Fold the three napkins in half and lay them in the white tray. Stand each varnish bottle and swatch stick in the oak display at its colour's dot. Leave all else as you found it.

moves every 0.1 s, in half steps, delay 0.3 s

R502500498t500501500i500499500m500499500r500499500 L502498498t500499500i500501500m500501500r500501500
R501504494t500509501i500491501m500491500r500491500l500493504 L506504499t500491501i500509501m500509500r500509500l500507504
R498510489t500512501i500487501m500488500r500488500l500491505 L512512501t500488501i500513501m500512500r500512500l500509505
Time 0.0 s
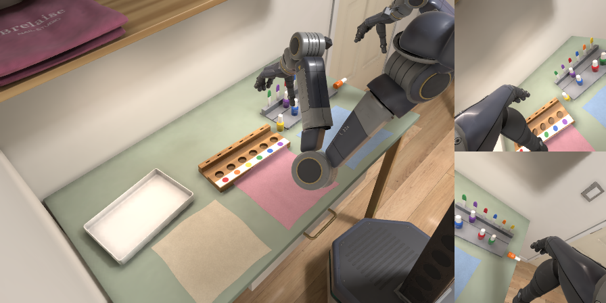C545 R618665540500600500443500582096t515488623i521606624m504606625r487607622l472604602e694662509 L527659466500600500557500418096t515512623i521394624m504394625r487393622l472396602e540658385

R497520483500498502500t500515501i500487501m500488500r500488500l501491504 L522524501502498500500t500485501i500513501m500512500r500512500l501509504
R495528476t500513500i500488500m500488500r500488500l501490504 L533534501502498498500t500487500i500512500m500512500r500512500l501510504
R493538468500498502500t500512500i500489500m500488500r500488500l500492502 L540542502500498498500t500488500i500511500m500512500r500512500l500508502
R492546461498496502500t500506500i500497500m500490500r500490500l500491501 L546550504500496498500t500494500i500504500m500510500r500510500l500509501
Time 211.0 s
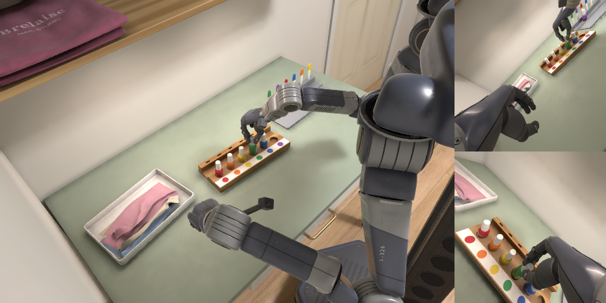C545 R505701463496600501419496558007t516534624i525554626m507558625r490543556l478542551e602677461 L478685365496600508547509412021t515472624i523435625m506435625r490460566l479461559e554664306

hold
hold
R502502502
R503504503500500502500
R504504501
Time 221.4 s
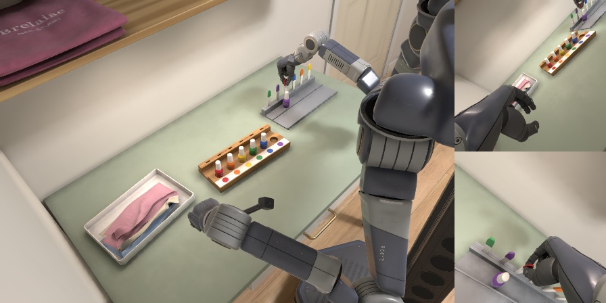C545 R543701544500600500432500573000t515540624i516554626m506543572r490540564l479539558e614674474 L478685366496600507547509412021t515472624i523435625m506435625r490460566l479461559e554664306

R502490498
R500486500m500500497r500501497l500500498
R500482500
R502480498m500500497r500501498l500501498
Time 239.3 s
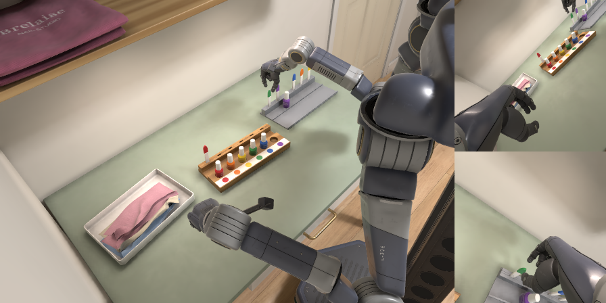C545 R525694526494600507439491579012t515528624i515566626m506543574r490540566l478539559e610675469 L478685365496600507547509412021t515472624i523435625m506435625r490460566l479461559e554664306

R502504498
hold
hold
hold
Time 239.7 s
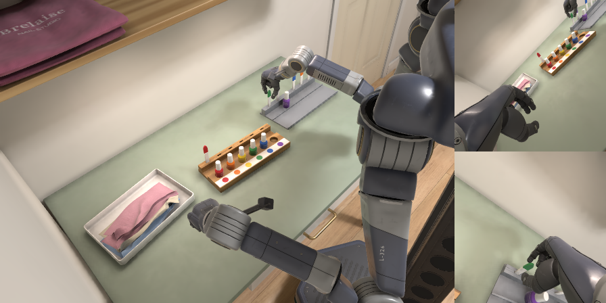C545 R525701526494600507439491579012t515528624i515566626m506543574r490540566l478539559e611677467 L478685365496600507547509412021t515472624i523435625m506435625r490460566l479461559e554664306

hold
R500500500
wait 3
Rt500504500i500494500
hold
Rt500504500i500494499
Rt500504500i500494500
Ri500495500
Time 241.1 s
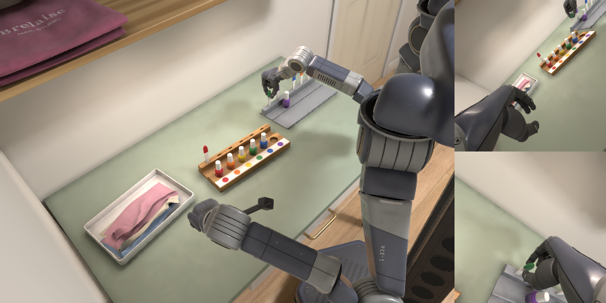C545 R525701526494600507439491579002t515534624i516557626m506544574r490540566l478539559e611677467 L478685365496600507547509412021t515472624i523435625m506435625r490460566l479461559e554664306

Rt500503499i500495498
Rt501511496i502487495m500500497r500501498l501500498
Rt502518493i504480491r500500497
Rt502520492i504479490m501500497r500500497l501500497
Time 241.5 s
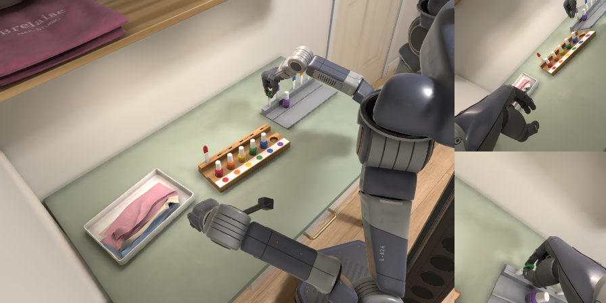C545 R525701526494600507439491579000t515537625i516554626m506544574r490540566l478539559e611677467 L478685365496600507547509412021t515472624i523435625m506435625r490460566l479461559e554664306

Ri504479490m501500497r500500497
Rm500500497r500500497l501500497
Rm500500497r500500497
Rm500500497r500500497l500500498
R502494498m500500497r500501497l500500498
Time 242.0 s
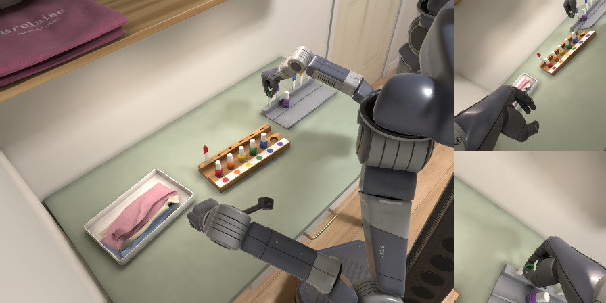C545 R525702526494600507439491579000t515538624i517552625m507544570r490540562l479539556e611677467 L478685365496600507547509412021t515472624i523435625m506435625r490460566l479461559e554664306

R502484498
R502474500t503520492m500500497l500501499
R502468500r499501499l500501499
R499460496
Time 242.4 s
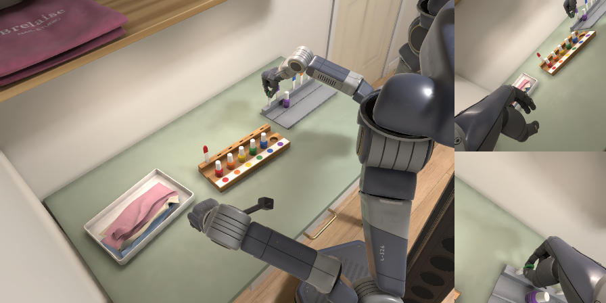C545 R525701526494600507439491579000t515538624i517552625m506544566r491540559l479539553e611677467 L478685365496600507547509412021t515472624i523435625m506435625r490460566l479461559e554664306

R495454487m500501499r499501499l500501499
R486462470500502500500
R474480451
R464494437500502500500r500502499l500501499
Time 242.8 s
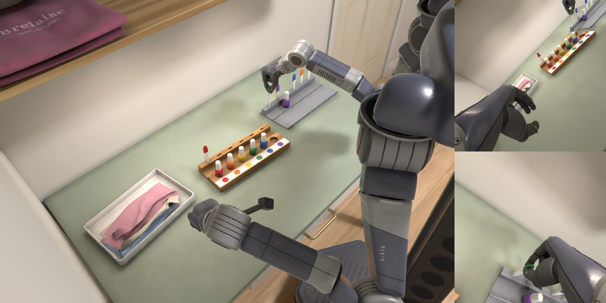C545 R525694526494600507439491579000t515538624i517552625m506544564r490541557l479540552e609676469 L478685365496600507547509412021t515472624i523435625m506435625r490460566l479461559e554664306

R461498432500504498500e479496502
R462498431e476494505
R461498432500504500500e473494500
R461498432e469492500
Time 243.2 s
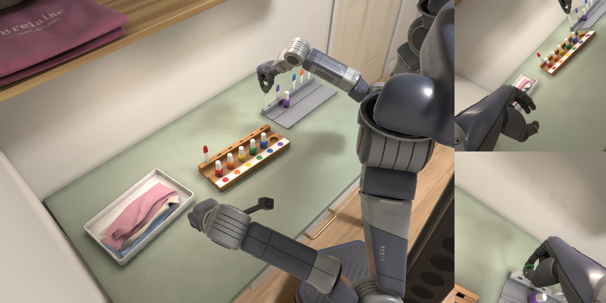C545 R519689516494600507440490579000t515538624i517552625m506545563r490542556l478541551e606675469 L478685365496600507547509412021t515472624i523435625m506435625r490460566l479461559e554664306

R461498432500502500500
R461498432500502500500
R461498432500504500500
R464498437
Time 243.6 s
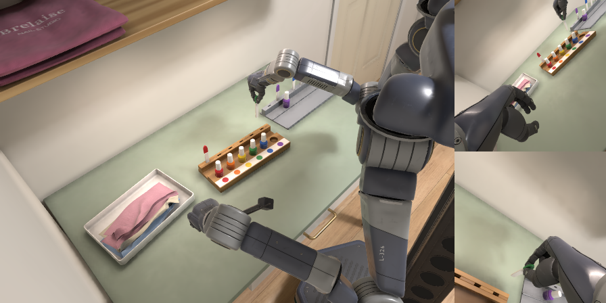C545 R510689501495600508442490581000t515538624i517552625m506545563r490543556l478542551e600674469 L478685365496600507547509412021t515472624i523435625m506435625r490460566l479461559e554664306

R469498444
R475498454500502500500
R481498463
R486502470
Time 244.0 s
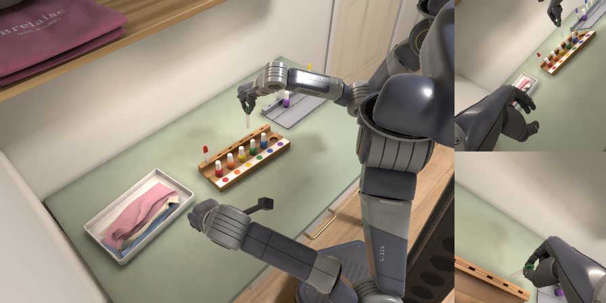C545 R501689486495600508444490582000t515538624i517552625m506545563r490543556l478542551e591671468 L478685365496600507547509412021t515472624i523435625m506435625r490460566l479461559e554664306

R488506479
R493510486
R499514494
R504514501
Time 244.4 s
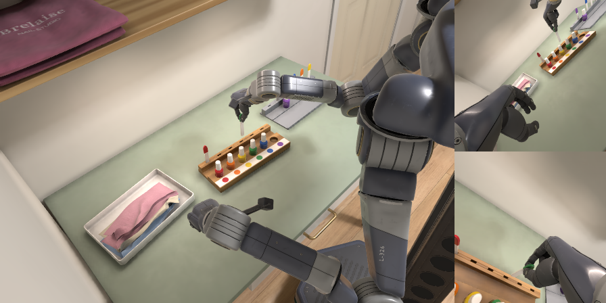C545 R496689477495600508445490583000t515538624i517552625m506545563r490543556l478542551e586669467 L478685365496600508547509412021t515472624i523435625m506435625r490460566l479461559e554664306

R503510503
R502506500
hold
R502500500500502500500
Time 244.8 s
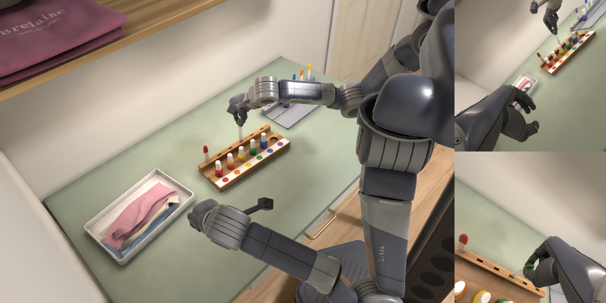C545 R495692475495600508445490583000t515538624i517552625m506545563r490543556l478542551e586669466 L478685365496600508547509412021t515472624i523435625m506435625r490460566l479461559e554664306

hold
hold
hold
hold
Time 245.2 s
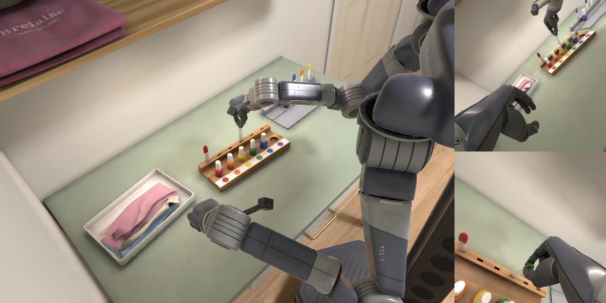C545 R495693475495600508445491583000t515538624i517552625m506545563r490543556l478542551e586669465 L478685365496600508547509412021t515472624i523435625m506435625r490460566l479461559e554664306

R504502501
hold
R502504500
R502504500
R502504500
R502506500
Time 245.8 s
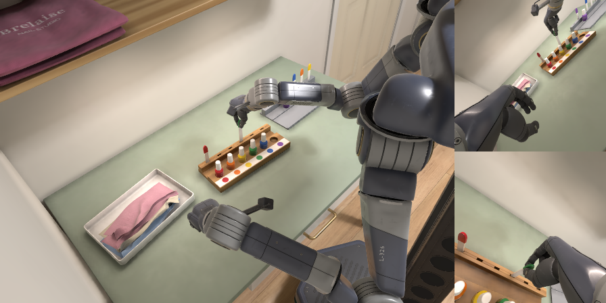C545 R495694475495600508446490583000t515538624i517552625m506545563r490543556l478542551e586670465 L478685365496600508547509412021t515472624i523435625m506435625r490460566l479461559e554664306

R504506499
hold
hold
hold
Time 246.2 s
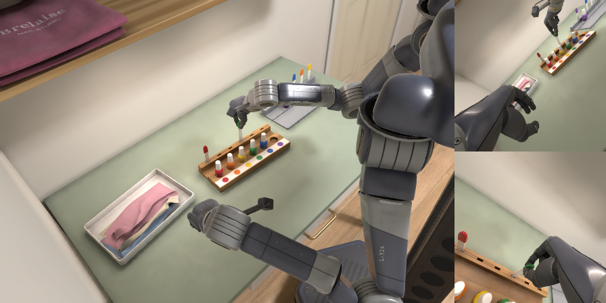C545 R495695475495600508446490583000t515538624i517552625m506545563r490543556l478542551e586670465 L478685365496600508547509412021t515472624i523435625m506435625r490460566l479461559e554664306

R502502500
R502504500
R502506500t504520492i503480491
R502508500
R504512501
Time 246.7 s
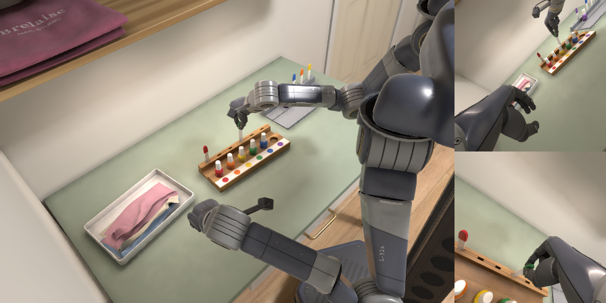C545 R495696475495600508446490583000t515538624i517552625m506545563r490543556l478542551e586670465 L478685365496600508547509412021t515472624i523435625m506435625r490460566l479461559e554664306

R504512501
R502512500
R502510500
R502506500
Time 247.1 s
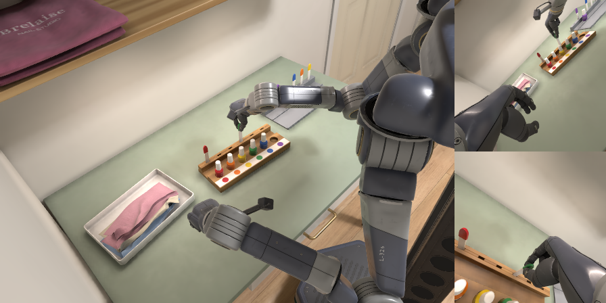C545 R495698475495600508445491583000t516538624i518552626m506545563r490543556l478542551e587670465 L478685365496600508547509412021t515472624i523435625m506435625r490460566l479461559e554664306

R502504500
hold
hold
Rt503515494i501484493
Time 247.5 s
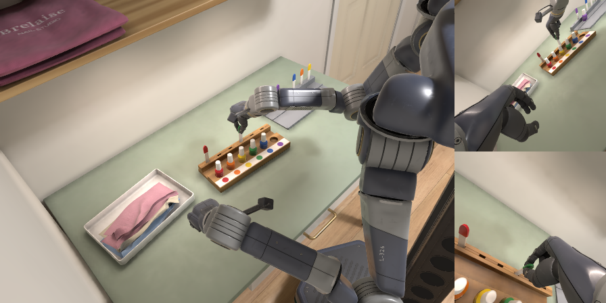C545 R495700475495600508446490583000t516538624i518552626m506545563r490543556l478542551e588671464 L478685365496600508547509412021t515472624i523435625m506435625r490460566l479461559e554664306

Rt501505498i500494498
Rt500499500i501501500
Rt500498500i501502500
Rt500497500i500503500
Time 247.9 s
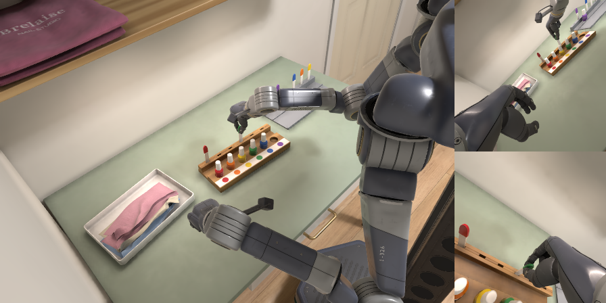C545 R495700475495600508446490583000t516538624i517552626m506545563r490543556l478542551e588671464 L478685365496600508547509412021t515472624i523435625m506435625r490460566l479461559e554664306

Rt500496500i500504500
Rt500491500i499511500m500499505r500498503l500498504
Rt500494500i498510500m500498507r500499503l500499503
Rm500499507r500498506l501498505
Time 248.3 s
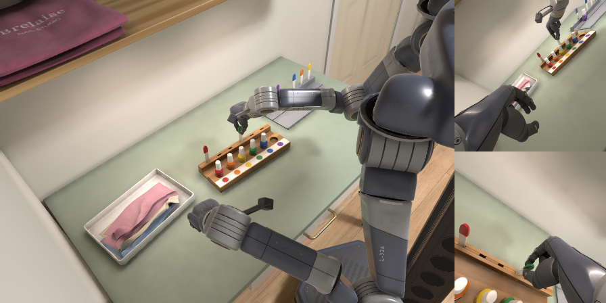C545 R495700475496600508446491583000t515535624i518555626m506545563r490543556l478542551e588671464 L478685365496600508547509412021t515472624i523435625m506435625r490460566l479461559e554664306

Rm500500505r500499503l501499503
Ri499500500m500501503
R504494501m500500502r500500502l500500502
R504490501m500500502e498496510
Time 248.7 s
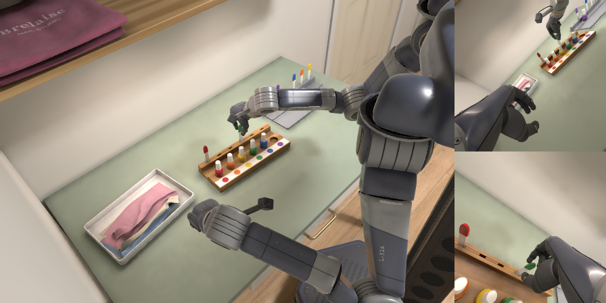C545 R495700475495600508446491583011t515529624i516566626m506543570r490542560l478540554e588671464 L478685365496600508547509412021t515472624i523435625m506435625r490460566l479461559e554664306

R502484502r500500502
R502480502r500500502l501500502
R502476498r500500502
R502472498
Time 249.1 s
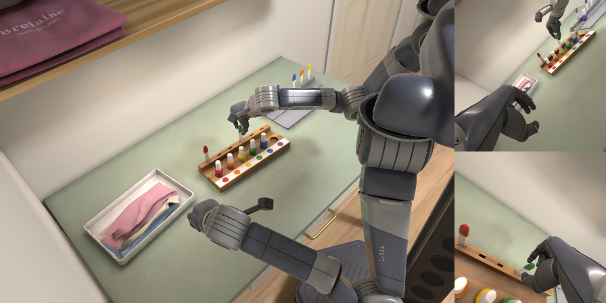C545 R495699475495600508445491583011t515528624i515566626m507543573r490541563l478539557e587671465 L478685365496600508547509412021t515472624i523435625m506435625r490460566l479461559e554664306

R502472500r500499501
R503476503r500499501
R502482502
R502488500
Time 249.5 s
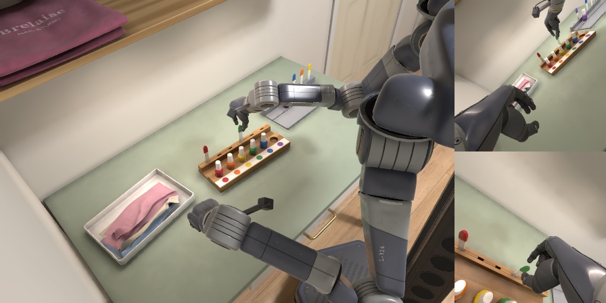C545 R495694475495600508445490583011t515528624i515566626m507543574r490541565l479539559e586670466 L478685365496600508547509412021t515472624i523435625m506435625r490460566l479461559e554664306

hold
hold
hold
R510498510
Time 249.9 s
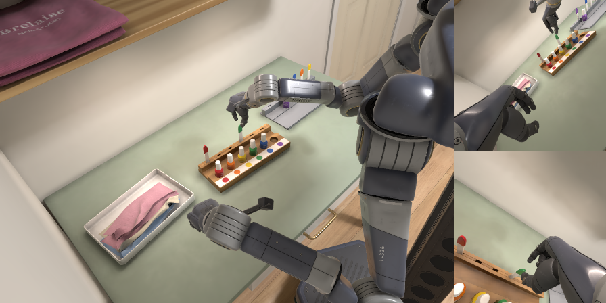C545 R495690475495600508446491583011t515528624i515566626m507543574r490540566l479539559e585669466 L478685365496600508547509412021t515472624i523435625m506435625r490460566l479461559e554664306

R518496522
R525496534500498502500
R531496545
R539492557500498500500
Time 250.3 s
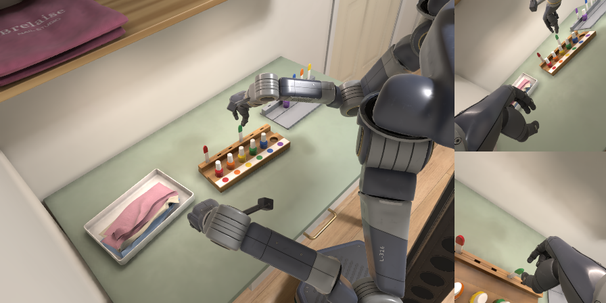C545 R496690477495600508446490583011t515528624i515566626m507543574r490540566l479539559e585669467 L478685365496600508547509412021t515472624i523435625m506435625r490460566l479461559e554664306

R546492565498496500500
R547492567
R547492567500498500500
R547494567500498500500e535506507
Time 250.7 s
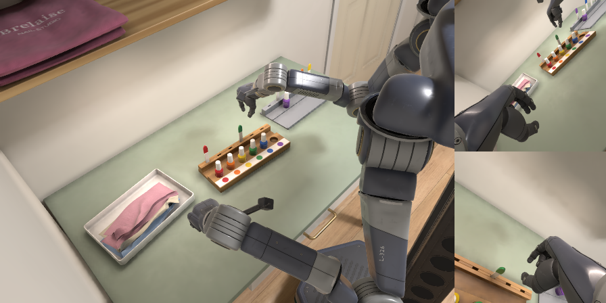C545 R502689486495600508444490583011t515528624i515566626m507543574r490540566l479539559e592671468 L478685365496600508547509412021t515472624i523435625m506435625r490460566l479461559e554664306

R547494567500498500500e533504509
R547496567500496500500
R547500569
R547502567500498500500
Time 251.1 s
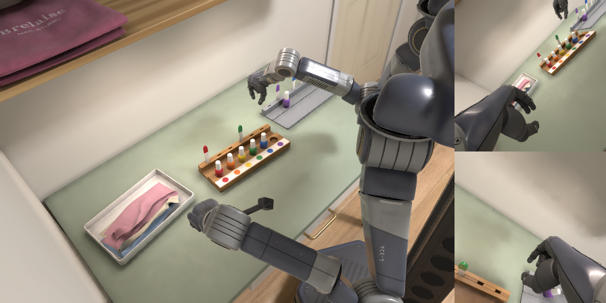C545 R513688503495600507442491581011t515528624i515566626m507543574r490540566l479539559e600674469 L478685365496600508547509412021t515472624i523435625m506435625r490460566l479461559e554664306

R547504567500498500500
R547502567500498500500
R547504567500498500500
R544514562500498500500
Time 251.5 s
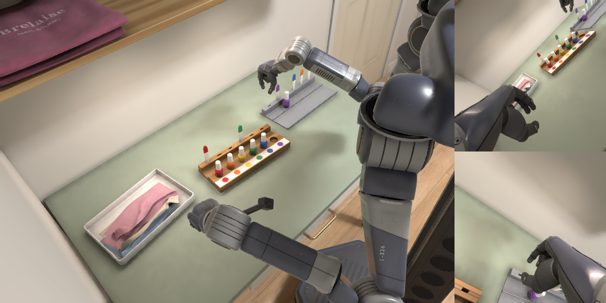C545 R523688518495600507440492580011t515528624i515566626m507543574r490540566l479539559e607675470 L478685365496600508547509412021t515472624i523435625m506435625r490460566l479461559e554664306

R537528555500498502500
R524542534
R510548510
R504542499
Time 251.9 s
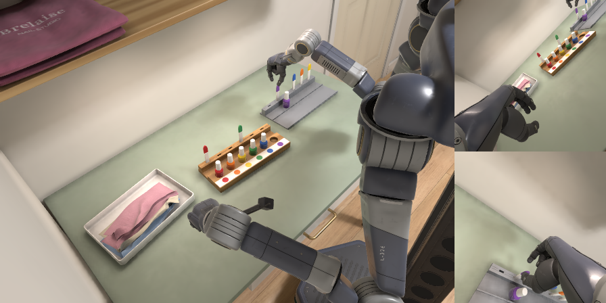C545 R532691532495600506439492579011t515528624i515566626m507543574r490540566l479539559e610675471 L478685365496600508547509412021t515472624i523435625m506435625r490460566l479461559e554664306

R500530498
R500516498
hold
hold
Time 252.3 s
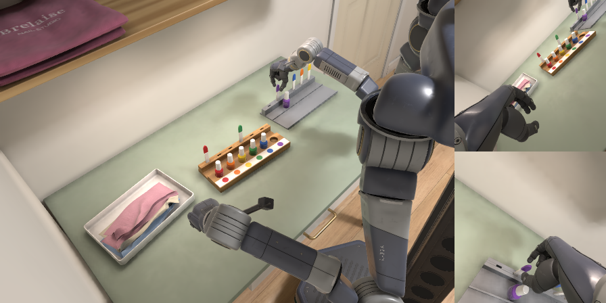C545 R534700535494600506439492579011t515528624i515566626m507543574r490540566l479539559e613676467 L478685365496600507547509412021t515472624i523435625m506435625r490460566l479461559e554664306

hold
R503498497
hold
R503498497
hold
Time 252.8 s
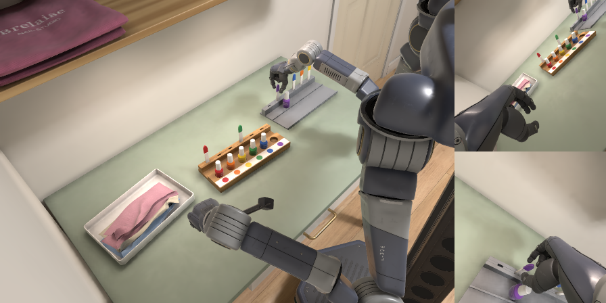C545 R534701535494600506439492579011t515528624i515566626m507543574r490540566l479539559e613677467 L478685365496600507547509412021t515472624i523435625m506435625r490460566l479461559e554664306

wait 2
Rt500504501i501494500
hold
Rt500504500i501494500
Rt500506500i500494500
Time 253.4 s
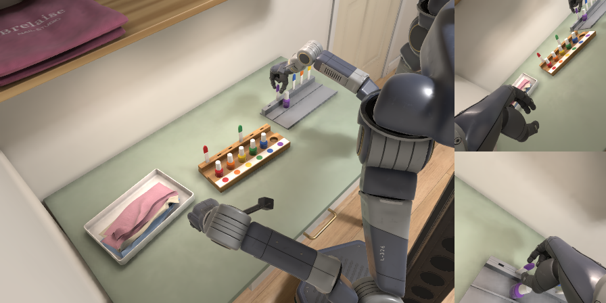C545 R534701534494600506439492579011t515528624i515566626m507543574r490540566l479539559e613677466 L478685365496600507547509412021t515472624i523435625m506435625r490460566l479461559e554664306

Rt500506500i500494500
Rt499505500i500493500
Rt500506499i501494499
Rt500503499i501497499
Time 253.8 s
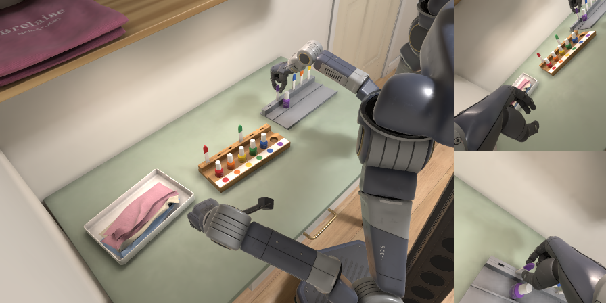C545 R534701534494600506439492579003t515533625i516558626m507543574r490540566l479539559e613677466 L478685365496600507547509412021t515472624i523435625m506435625r490460566l479461559e554664306

Rt501509497i502490497m500500499r500500499l500500499
Rt502516494i503483493m500500497r500500497l500500497
Rt502522491i504477489
Rm500500497r500500497l501501497
Ri503478490m500500497r500500497
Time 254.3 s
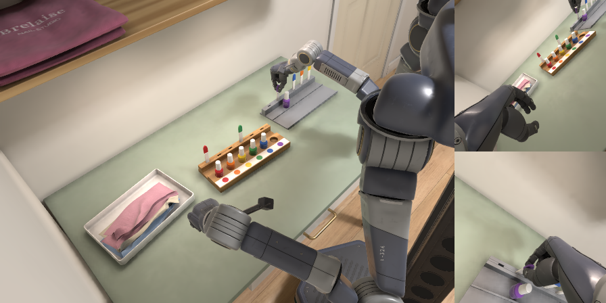C545 R534701534494600506439492579000t515538625i517554626m507543574r490540566l479539559e613677466 L478685365496600507547509412021t515472624i523435625m506435625r490460566l479461559e554664306

Rm500500497l501501498
Rt503521491m500500497r500500497l500500498
hold
Rm500500497r500501497l500500498
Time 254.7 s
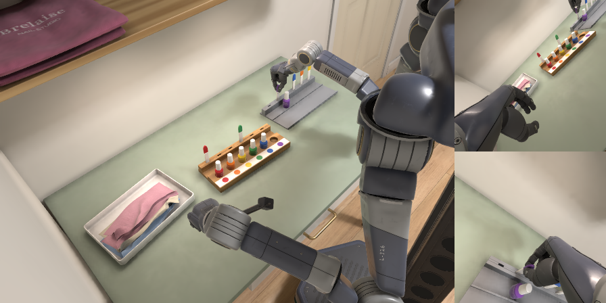C545 R534701534494600506439492579000t515539624i517553626m507543570r490540562l479540555e613677466 L478685365496600507547509412021t515472624i523435625m506435625r490460566l479461559e554664306

R502494500
R502486500m500500497r500501498l500501498
R502476498e501494515
R502470498
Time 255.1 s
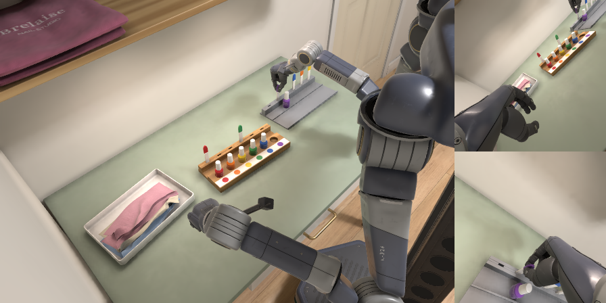C545 R534701534494600506439492579000t515539624i517553626m507544566r490540559l479540553e613677466 L478685365496600507547509412021t515472624i523435625m506435625r490460566l479461559e554664306

R501464496m500501499r499501499l500501499
R496456489
R489460473
R480478451500502498500t504521492m500501500r500502500
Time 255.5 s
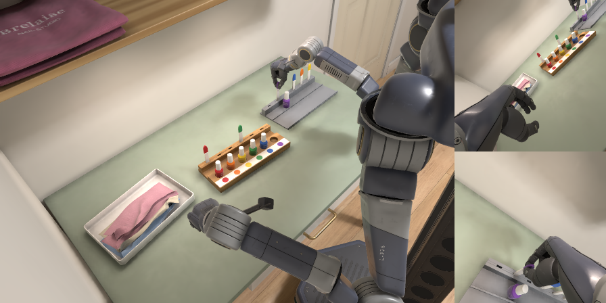C545 R534697534494600506439491579000t515539624i517553626m507544564r490541557l478541551e613676468 L478685365496600507547509412021t515472624i523435625m506435625r490460566l479461559e554664306

R471494435
R468498430500504500500
R470498430
R470498428500504500500
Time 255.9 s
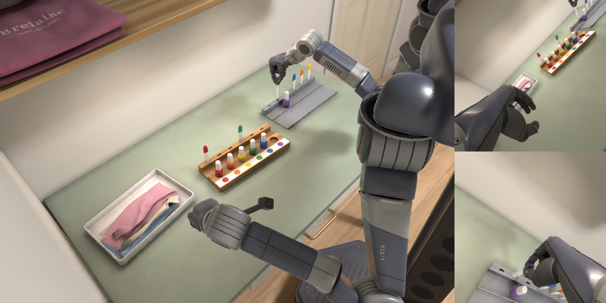C545 R532689528494600506440492579000t515539624i517553626m507545563r490542556l478542551e611676469 L478685365496600507547509412021t515472624i523435625m506435625r490460566l479461559e554664306

R470498430
R470498430500504500500
R473498435
R477498444500502500500e484496507
